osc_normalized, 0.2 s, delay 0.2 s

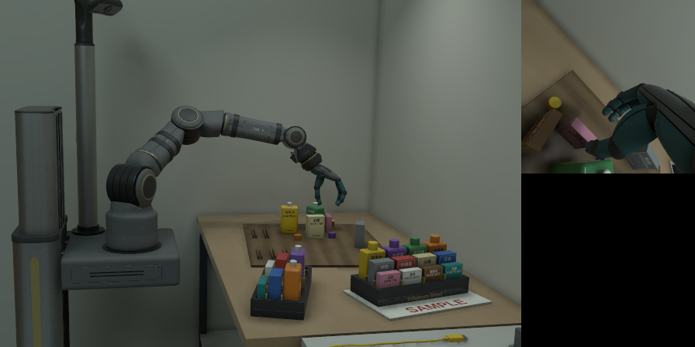R 627 144 96, 0 -9 -100, 99 -16 1, 40, tips 12 13 105, 17 66 105, 3 66 105. Base. Camera 70 -1605 470, 19 97 -16, 98 -19 2

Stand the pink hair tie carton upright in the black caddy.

[0.003, 0.000, -0.003, 0.000, 0.000, 0.000, 0.00, 0.000, 0.000, 0.000, 0.000, 0.000, 0.000, 0.000, 0.000, 0.000, 0.000, 0.000, 0.000]
